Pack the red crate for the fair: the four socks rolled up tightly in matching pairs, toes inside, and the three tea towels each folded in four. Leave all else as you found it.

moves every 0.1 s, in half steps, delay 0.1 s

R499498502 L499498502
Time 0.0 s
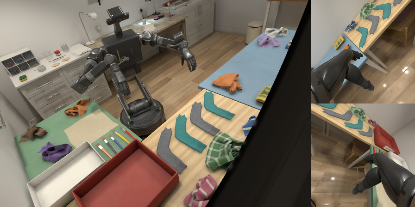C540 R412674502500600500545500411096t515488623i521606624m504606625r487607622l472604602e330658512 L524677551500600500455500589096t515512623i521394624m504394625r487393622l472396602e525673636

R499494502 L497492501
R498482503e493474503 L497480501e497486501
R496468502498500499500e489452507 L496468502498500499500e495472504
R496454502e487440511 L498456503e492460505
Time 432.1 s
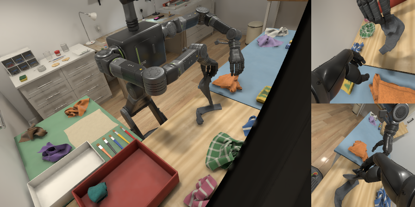C540 R545653475497600496574505567000t516543623i521557626m504554624r487551622l473553609e475604402 L588664492499600493512507599035t515478625i521428625m504428626r487427622l472426609e558600585

R480534467496492502500
R482534468497492501500
R480534467499492502500
R480534467499490502500
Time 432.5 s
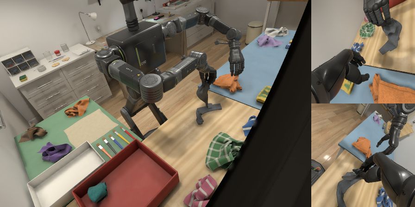C540 R541661468495600494570507571000t516543623i521557626m504554624r487551622l473553609e470609399 L588664492499600493512507599035t515478625i521428625m504428626r487427622l472426609e558600585

R483534466499490502500
R483534466497490501500
R483532466497490501500
R481532465498490503500
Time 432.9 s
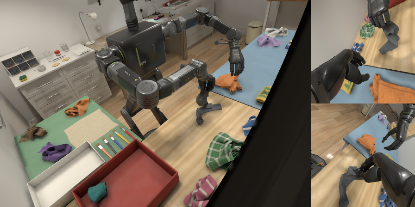C540 R538668461495600493565509576000t516543623i521557626m504554624r487551622l473553609e466613395 L588664492499600493512507599035t515478625i521428625m504428626r487427622l472426609e558600585

R482532464498490503500
R482532464499490502500
R483532462497490501500
R484530465497488501500
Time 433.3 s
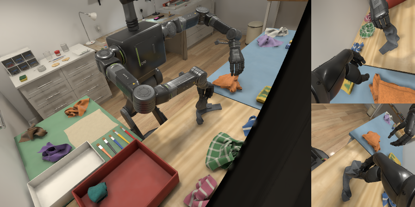C540 R534676453494599491558511580000t516543623i521557626m504554624r487551622l473553609e461617393 L588664492499600493512507599035t515478625i521428625m504428626r487427622l472426609e558600585

R484530465497488501500
R485530463497488501500
R484530460496488502500e487506494
R484528460499488502500e487506494
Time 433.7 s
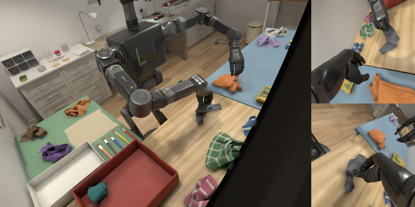C540 R531683445494599489551513585000t516543623i521557626m504554624r487551622l473553609e457620391 L588664492499600493512507599035t515478625i521428625m504428626r487427622l472426609e558600585

R485524458499488502500
R484524460499488502500
R487518467500488500500
R490514473500490500500
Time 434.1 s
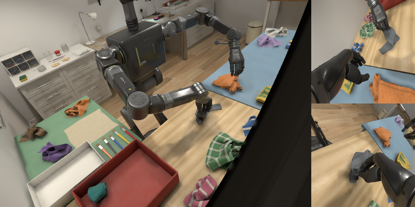C540 R528689437494599487543514589000t516543623i521557626m504554624r487551622l473553609e454622390 L588664492499600493512507599035t515478625i521428625m504428626r487427622l472426609e558600585

R492510479498494499500
hold
R498500496500498500500
hold
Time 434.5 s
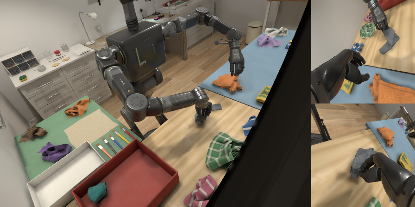C540 R527691432495599487539514591000t516543623i521557626m504554624r487551622l473553609e452623389 L588664492499600493512507599035t515478625i521428625m504428626r487427622l472426609e558600585

R497498501
hold
hold
R498502496497500501500
R497506493492498502500
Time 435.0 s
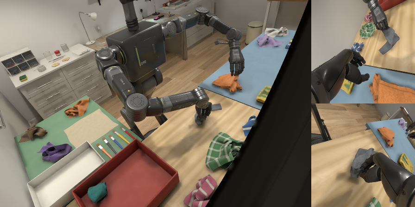C540 R527691432495599487538514591000t516543623i521557626m504554624r487551622l473553609e452624389 L588664492499600493512507599035t515478625i521428625m504428626r487427622l472426609e558600585

R495512490486496503500
R494516487483494506500
R493518484481494508500
R494518487484494507500
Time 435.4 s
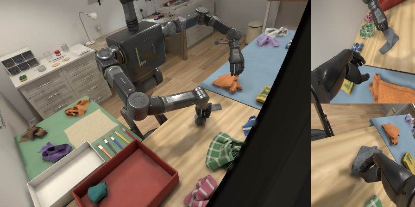C540 R526694430492597478535523591000t516543623i521557626m504554624r487551622l473553609e455622390 L588664492499600493512507599035t515478625i521428625m504428626r487427622l472426609e558600585

R493514489488494504500
R493510491491496504500
R496504495495498501500
hold
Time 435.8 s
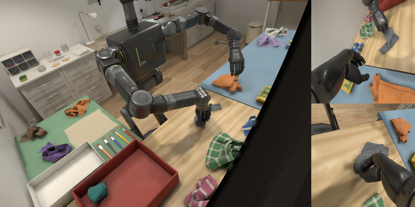C540 R525697427489594468531533589000t516543623i521557626m504554624r487551622l473553609e457622392 L588664492499600493512507599035t515478625i521428625m504428626r487427622l472426609e558600585

hold
hold
R500498504t500511495i500490496
R500500507t500505498i500494498m500500499r500503500l499503500
R500500507504500498500t499493501i500502500m500506501r500508500l498509501
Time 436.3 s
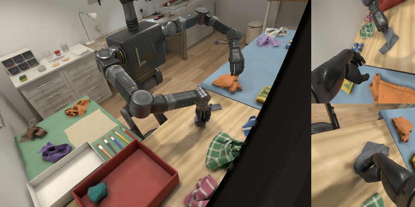C540 R525698427489594468530534589000t516543623i521557626m504554624r487551622l473553609e458622392 L588664492499600493512507599035t515478625i521428625m504428626r487427622l472426609e558600585

R499500502509500496500t498493501m500505501r500508500l500506500
R497498501512500496500t499486502i500508500m500510502r500508499l500508500
R497498501511500497500t499494501i500503500m500503501r500504500l501504500
R499498502511500497500t500492500i500507500m500506500r500508500l500508500
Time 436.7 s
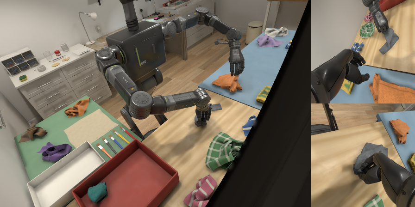C540 R526698428491596473531529591009t515535624i521559625m504560625r487559621l472560609e456623392 L588664492499600493512507599035t515478625i521428625m504428626r487427622l472426609e558600585

R499494502510500495500t500499500i500501500m500501500r500503500l500504500
R497482501509502496500t500494500i500507500m500507500r500508500l500508500
R497468498508502498500t500495500e493484489
R498452499508504498500
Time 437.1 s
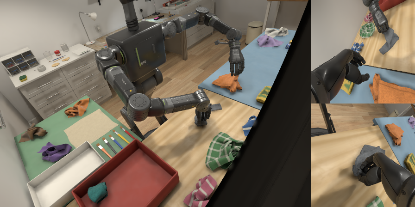C540 R526697429493598480532521592021t515529624i521565625m504565626r487565621l472567609e454625391 L588664492499600493512507599035t515478625i521428625m504428626r487427622l472426609e558600585

R498444499509506496500t500499500i500501500m500501500r500501500l500501500
R501450503510514495500t500495500i500505500m500505500r500505500l500505500
R505462508509524493500t500494500i500505500r500505500l500506500
R516470516508530495500t500495500r500505500
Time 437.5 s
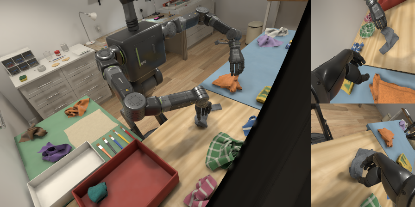C540 R526687429495599487538514592030t515524624i521570625m504570626r487570622l472572609e451621387 L588664492499600493512507599035t515478625i521428625m504428626r487427622l472426609e558600585

R526474530508532495500i500502500
R535478539508534495500
R539482544507534492500e524492510
R542484546507534492500
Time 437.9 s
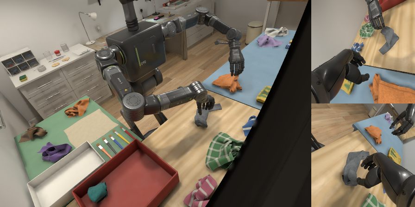C540 R532681435496600493559508581039t515520624i521574625m504574626r487575622l472577609e451620387 L588664492499600493512507599035t515478625i521428625m504428626r487427622l472426609e558600585

R540488545508534495500t500499500i500501500m500502500r500501500
R540492543506534494500
R538496537504534493500
R538500534504534493500
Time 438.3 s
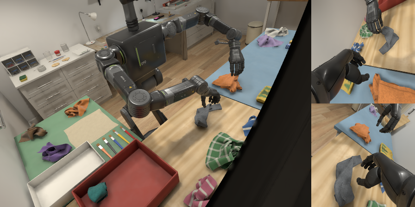C540 R541679445499600498577502564041t515519624i521575625m504575626r487576622l472577609e457619391 L588664492499600493512507599035t515478625i521428625m504428626r487427622l472426609e558600585

R534502532503534495500
R537506532503534495500
R538506530501534494500e532516533
R536508526501532494500e529518534
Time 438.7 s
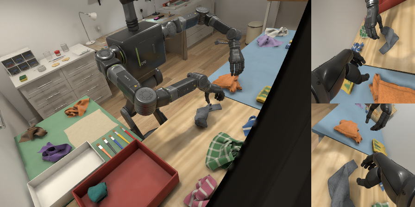C540 R550680452503600501590497543042t515519624i521575625m504576626r487576622l472577609e463622396 L588664492499600493512507599035t515478625i521428625m504428626r487427622l472426609e558600585

R530508523503528495500e524522533
R525508517502522497500
R517506510500516496500
R509502505499508497500
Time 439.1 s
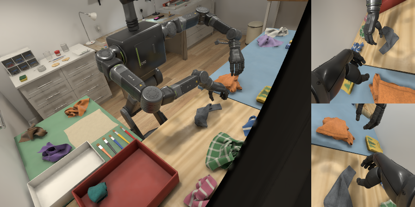C540 R557682457506600501597494523042t515519624i521575625m504576626r487576622l472577609e468626403 L588664492499600493512507599035t515478625i521428625m504428626r487427622l472426609e558600585

hold
hold
R497498501
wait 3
R497500501
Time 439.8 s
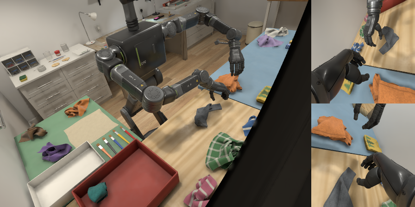C540 R559683458507600501598493520042t515519624i521575625m504576626r487576622l472577609e469627404 L588664492499600493512507599035t515478625i521428625m504428626r487427622l472426609e558600585

hold
hold
hold
R500504504t501503500i500498500m500499500r500498500l500499500
R500514507500502500500t501508499i500496499m500497499
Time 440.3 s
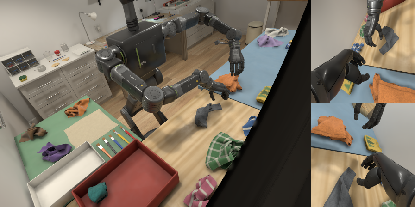C540 R559683458507600501598493520042t515519624i521575625m504576626r487576622l472577609e469627404 L588664492499600493512507599035t515478625i521428625m504428626r487427622l472426609e558600585

R503524511t500503500i500498500m500498500
R504530512t500499500e503528523
R504536512e499540529
R505538510500502500500
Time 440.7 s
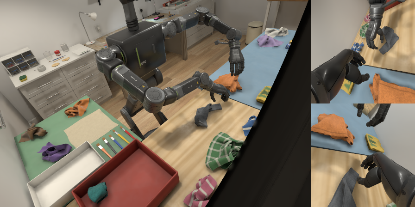C540 R560689460506600501598494519036t515522624i521573625m504574626r487574622l472576609e469631407 L588664492499600493512507599035t515478625i521428625m504428626r487427622l472426609e558600585

R504538509
R503540507
R501538505
R501532503
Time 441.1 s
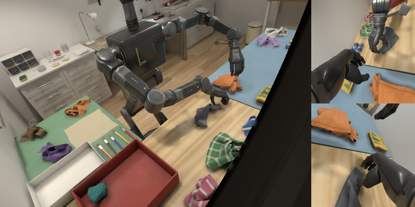C540 R561698462506600501598494518038t515521624i521573625m504574626r487574622l472576609e469637412 L588664492499600493512507599035t515478625i521428625m504428626r487427622l472426609e558600585

R499526502
R498518499t500502500i500498500m500497500r500497500l500497500
R497508498500502496500t500504500m500498500r500493500l500493500
R494506499500502496500t500502500i500498500m500497500r500498500l500498500
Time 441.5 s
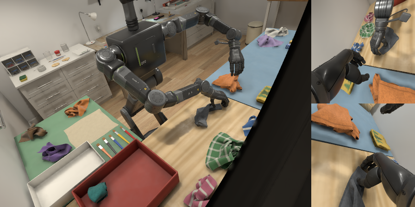C540 R561702463507600501598493518037t515520624i521572625m504572626r487573622l472575609e469640415 L588664492499600493512507599035t515478625i521428625m504428626r487427622l472426609e558600585

R494508499501500494500t500505500i500497500m500496500r500498500l501497500
R495508497501500494500t501503500m500498500r500496500l501496500
R493508496501500494500t502509499i500495499m500497499l500494500
R495510497501500494500t502515497i500492498m500496498r500495500l500495500
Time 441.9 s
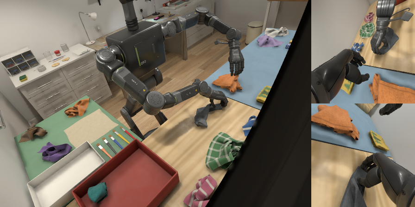C540 R561702463511599501598489518031t514523624i521569625m504569626r487568622l473569609e467641414 L588664492499600493512507599035t515478625i521428625m504428626r487427622l472426609e558600585

R495510497501500494500t502514497r500497500l500497500
R495508497501500494500i500495499m500496499r500497500l500498500
R493504496501500494500t501504499i500497500m500497500r500497500l500497500
R492502498501500494500i500497500r500497500
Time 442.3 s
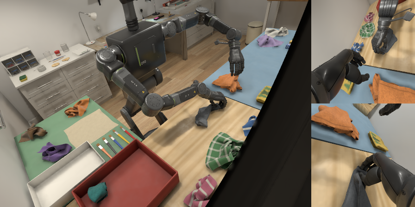C540 R560703463514599502597485518010t516538621i521561624m504565624r487563622l472565609e465643413 L588664492499600493512507599035t515478625i521428625m504428626r487427622l472426609e558600585

R494502499501502494500t500502500m500498500r500497500l500497500
R494502499501502494500i500497499m500498500
Rt500502500m500497500r500498500l500498500
Ri500497499r500498500l500498500
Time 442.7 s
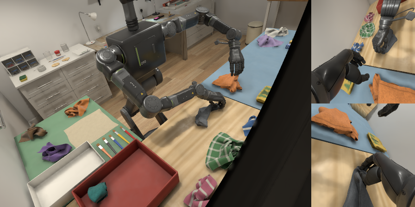C540 R559703463519598503597481517004t516541620i521559623m504562624r487560622l472562609e462646413 L588664492499600493512507599035t515478625i521428625m504428626r487427622l472426609e558600585

Rm500498500
Rt501501500i500498500r500498500l500498500
Rm500498500
Ri500498500
Rt500502500i500497500r500499500l500499500
Rm500498500r500499500l500499500
Rt500503500r500498500l500498500
Ri499496499m500498500
Rt501505499i499495499m500498500r500498500l500498500
R498498496t501506498i499494498m500497499r500498500
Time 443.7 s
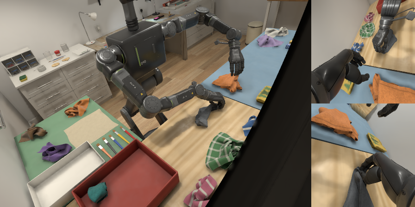C540 R559703463519598503597481517000t516542621i521557624m504557624r487555622l472557609e462646413 L588664492499600493512507599035t515478625i521428625m504428626r487427622l472426609e558600585

R498494496t501507498i500493498m500497499l500498500
R498492496
R498490496r500499500
R498488499500498500500t501508497i499492497m500498499r500498500l501499500
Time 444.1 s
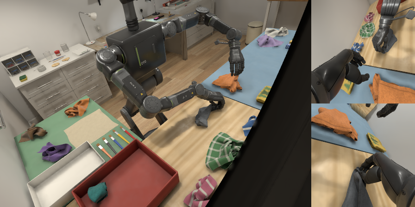C540 R559702462519598503597481517000t516543621i521556625m504555624r487554622l472555609e462646412 L588664492499600493512507599035t515478625i521428625m504428626r487427622l472426609e558600585

R497486501501494503500
R496482500500492507500m500498500l500499500
R493474496501490510500
R490464494502484513500e523448474
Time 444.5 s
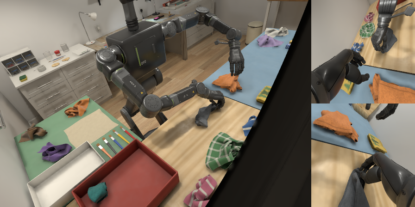C540 R559699462515599503597485521000t515543621i520557625m504554624r487552622l472554609e463643411 L588664492499600493512507599035t515478625i521428625m504428626r487427622l472426609e558600585

R487458490503480514500l500499500e523436470
R483452485505476515500t501509497i500491497m500498499e517432468
R482450480505474515500e509440473
R480452472505474515500
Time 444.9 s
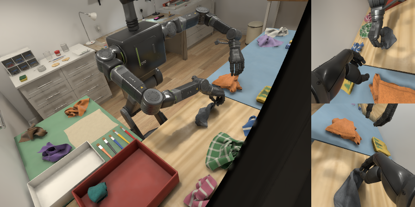C540 R556690460504600507593493535000t516543622i521556625m504554624r487552622l472553609e467631404 L588664492499600493512507599035t515478625i521428625m504428626r487427622l472426609e558600585

R477452468504474512500r500499500
R477458465505472510500
R475466464507472509500
R472472462507472504500i499491497
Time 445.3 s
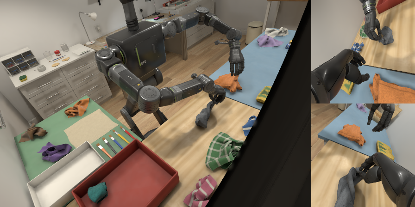C540 R551681453494599511585499553000t515543622i521556625m504554624r487551622l472553609e466622399 L588664492499600493512507599035t515478625i521428625m504428626r487427622l472426609e558600585

R468474460508470498500
R468480460509470496500
R471484464508474498500l500499500
R477490472505480499500
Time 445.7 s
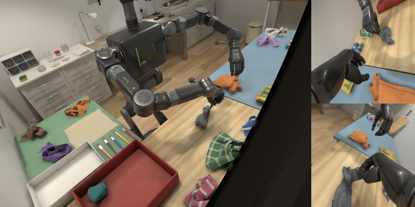C540 R545677445493599515572495569000t515543622i521556625m504554624r487551622l472553609e460623395 L588664492499600493512507599035t515478625i521428625m504428626r487427622l472426609e558600585

R482494480503486499500
R488496488
R496496495500498500500
hold
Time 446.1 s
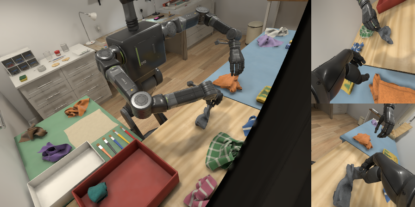C540 R542676441492598516566493575000t515543622i521556625m504554624r487551622l472552609e458624393 L588664492499600493512507599035t515478625i521428625m504428626r487427622l472426609e558600585

R497498501
hold
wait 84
R505500510497506501500
R514502523496512500500
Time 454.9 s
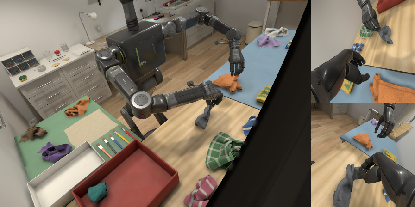C540 R542676442492598516566493575000t515543622i521556625m504554624r487551622l472552609e458624393 L588664492499600493512507599035t515478625i521428625m504428626r487427622l472426609e558600585

R523506535493518500500e525486513
R528512543492524502500e532482517
R530518546490530501500
R530524546491532499500
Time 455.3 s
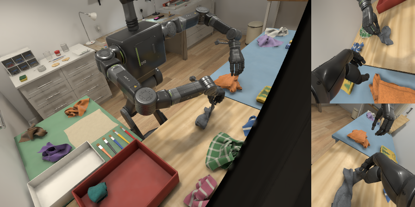C540 R548678449492599512577498564000t515543622i521556625m504554624r487551622l472552609e462622396 L588664492499600493512507599035t515478625i521428625m504428626r487427622l472426609e558600585

R529532545490530497500
R528540543491530495500
R524546538491532495500
R521550531491532495500e516546543
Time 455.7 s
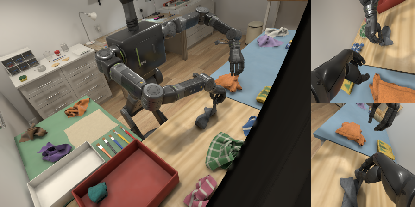C540 R555686458496600507589500545000t515543622i521556625m504554624r487551622l472552609e469622402 L588664492499600493512507599035t515478625i521428625m504428626r487427622l472426609e558600585

R521550520491528495500e507562546
R521546508493524496500e503562546
R517536499493520496500e501546538
R509528496494514499500e501532529
